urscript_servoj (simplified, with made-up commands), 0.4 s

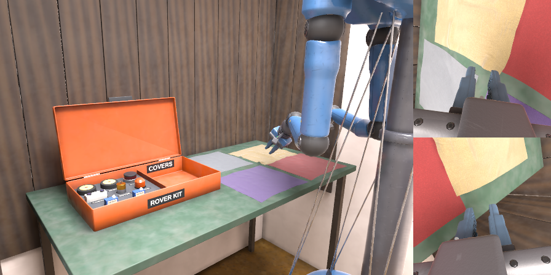R joints 27 -16 115 22 -65 -111, 455 -319 87, 65 6 -75, 75 -17 64, 22. L joints -45 -5 105 -25 -67 -38, 453 -31 83, 65 -9 -76, -76 -11 -64, 22. Torso joints 735. Base. Camera -450 1118 492, 75 -62 -24, -63 -77 1
right: servoj([0.4678, -0.2724, 2.0100, 0.3910, -1.1322, -1.9446])
right: rq_move(196)
left: servoj([-0.7795, -0.0948, 1.8370, -0.4355, -1.1706, -0.6667])
left: rq_move(197)
set_torso([0.735])
set_base([0.000, 0.000, 0.0000])

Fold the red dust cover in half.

right: servoj([0.4027, -0.2793, 2.1078, 0.2241, -1.2850, -1.5612])
left: servoj([-0.7985, -0.0605, 1.9029, -0.3665, -1.4049, -0.4902])
set_base([0.000, 0.000, 0.0002])
